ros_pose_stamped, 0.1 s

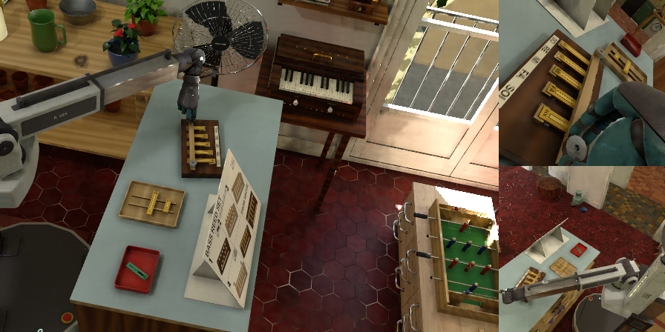R 676 344 68, 0 0 -100, -13 -99 0, 24, tips 20 28 121, 25 66 123, 6 68 123, -8 28 65, -17 31 57. Base. Camera 529 -1178 1584, 17 63 -75, 98 -10 14
pose: {position: {x: 0.6757, y: 0.3440, z: 0.0683}, orientation: {x: 0.998, y: -0.067, z: -0.001, w: 0.001}}
gripper: {position: 0.0243}
thumb: {thumb_x: 0.0200, thumb_y: 0.0278, thumb_z: 0.1212}
index: {index_x: 0.0246, index_y: 0.0664, index_z: 0.1226}
middle: {middle_x: 0.0058, middle_y: 0.0678, middle_z: 0.1227}
ring: {ring_x: -0.0084, ring_y: 0.0283, ring_z: 0.0653}
little: {little_x: -0.0175, little_y: 0.0310, little_z: 0.0567}
base: {forward: 0.0000, left: 0.0000, turn_left: 0.000}

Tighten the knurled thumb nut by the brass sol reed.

pose: {position: {x: 0.6756, y: 0.3439, z: 0.0683}, orientation: {x: 0.998, y: -0.066, z: -0.002, w: 0.001}}
gripper: {position: 0.0353}
thumb: {thumb_x: 0.0170, thumb_y: 0.0213, thumb_z: 0.1212}
index: {index_x: 0.0236, index_y: 0.0724, index_z: 0.1226}
middle: {middle_x: 0.0058, middle_y: 0.0732, middle_z: 0.1227}
ring: {ring_x: -0.0084, ring_y: 0.0288, ring_z: 0.0692}
little: {little_x: -0.0170, little_y: 0.0305, little_z: 0.0606}
base: {forward: 0.0000, left: -0.0001, turn_left: 0.000}
